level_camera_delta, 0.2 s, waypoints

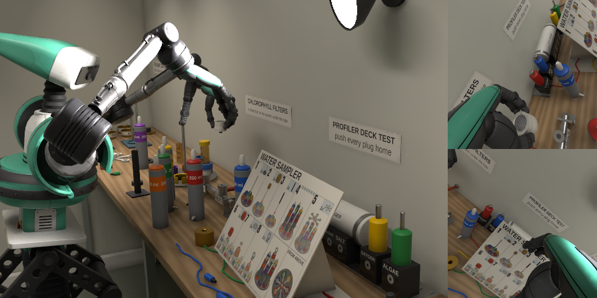R -53 237 1321, 0 100 0, 91 0 41, 96, tips 15 -12 123, 21 106 124, 4 106 125, -13 107 122, -28 104 102. L -25 336 1746, -1 100 1, -92 -1 38, 30, tips 15 -23 124, 24 -67 125, 6 -69 125, -10 -43 56, -22 -42 51. Base. Camera 623, -1 23 97, 100 4 0

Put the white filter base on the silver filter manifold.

R500500500 L500553499500499500485t502479495i498511497m500510497r500500500l500500500 B500500500
